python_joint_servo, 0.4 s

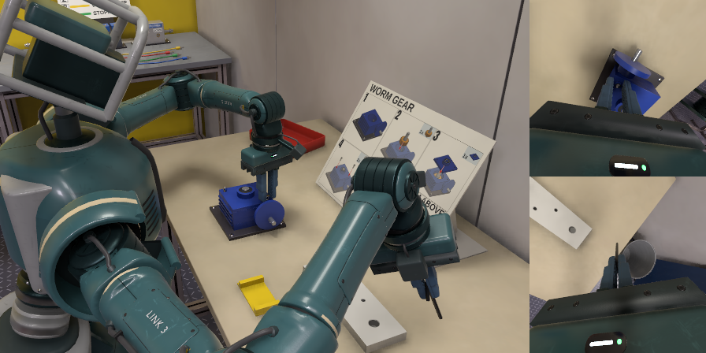R joints 114 80 -91 112 -91 87 -23, 453 -388 184, 44 0 -90, 74 -57 36, 4. L joints 93 37 -85 108 -85 96 -3, 422 124 77, -1 1 -100, -97 -26 0, 17. Torso joints 314. Base. Camera 29 -831 666, 33 82 -47, 92 -38 -2
right.servo_j([1.984, 1.393, -1.584, 1.953, -1.595, 1.524, -0.408])
right.gripper.move(0.004)
left.servo_j([1.627, 0.639, -1.489, 1.884, -1.490, 1.681, -0.055])
left.gripper.move(0.017)
torso.move(0.314)
base.move(0.000, 0.000, 0.000)

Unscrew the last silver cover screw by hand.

right.servo_j([1.977, 1.399, -1.589, 1.961, -1.600, 1.513, -0.406])
right.gripper.move(0.000)
left.servo_j([1.595, 0.644, -1.464, 1.891, -1.511, 1.686, -1.044])
torso.move(0.318)
